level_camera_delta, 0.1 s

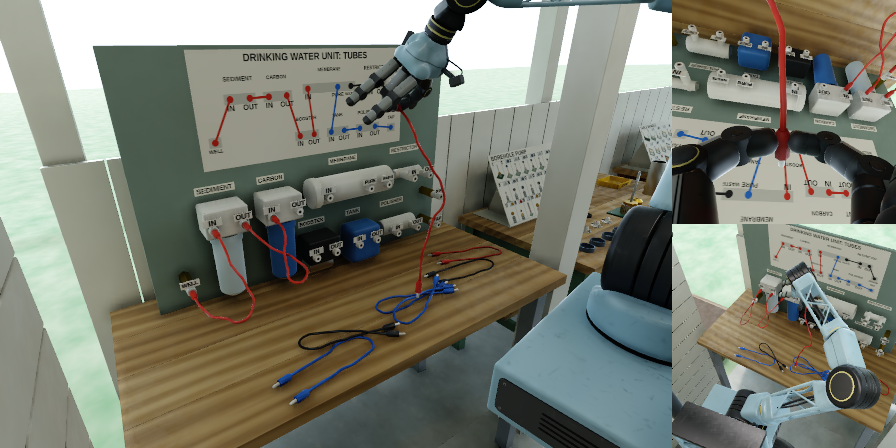R 137 106 919, -38 83 42, -75 0 -67, 8, tips 0 -18 157, 30 125 157, 0 13 159, -30 125 156. Base. Camera 636, -1 39 92, 100 3 0

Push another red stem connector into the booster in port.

R500500500500500500492t500515491i500499501m500476485r500501499 B500500500
